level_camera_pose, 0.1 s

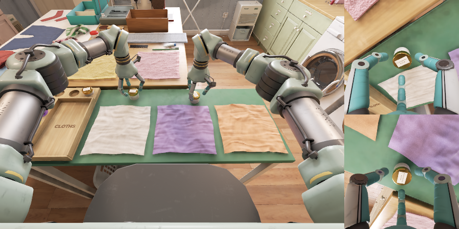R 114 497 525, 0 100 0, -100 0 0, 65, tips 0 -40 147, 36 21 147, -35 20 146. L -199 492 547, 0 100 0, 100 0 0, 67, tips 0 41 147, 36 -21 147, -36 -21 146. Base. Head 0 52. Camera 553, 0 79 62, 100 0 0
R529624381500600500400500500065t500500500i500500500m500500500 L450623387500600500600500500067t500500500i500500500m500500500 B500500500 E500500

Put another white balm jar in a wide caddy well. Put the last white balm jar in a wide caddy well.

R528628381m499500500 L450628387500600500600500500067
